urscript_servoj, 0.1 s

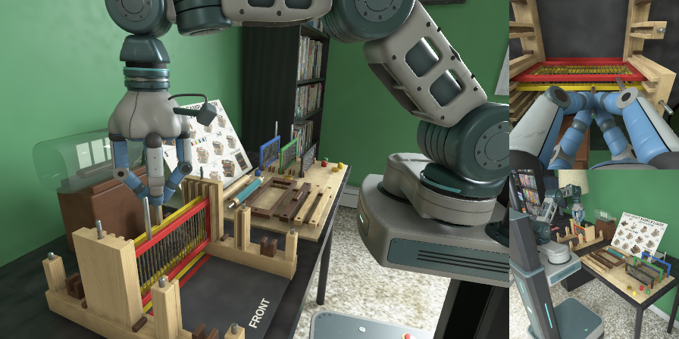R joints -93 76 40 60 -1 79 -18, 519 309 197, 2 1 -100, 81 59 3, 0, tips 0 -10 157, 9 0 157, 0 9 157, -10 0 157. Torso joints 501. Base. Camera 268 679 388, 23 -92 -33, -97 -25 2
servoj([-1.6261, 1.3344, 0.6899, 1.0557, -0.0171, 1.3705, -0.3209])
rq_move(255)
set_thumb([0.000, -0.010, 0.157])
set_index([0.009, 0.000, 0.157])
set_middle([0.000, 0.009, 0.157])
set_ring([-0.010, 0.000, 0.157])
set_torso([0.501])
set_base([0.000, 0.000, 0.0000])

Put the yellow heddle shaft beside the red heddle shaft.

servoj([-1.6270, 1.3343, 0.6901, 1.0563, -0.0125, 1.3689, -0.3241])
set_thumb([0.000, -0.012, 0.157])
set_index([0.010, 0.000, 0.157])
set_middle([0.000, 0.011, 0.158])
set_ring([-0.012, 0.000, 0.157])
set_base([0.000, 0.000, -0.0004])
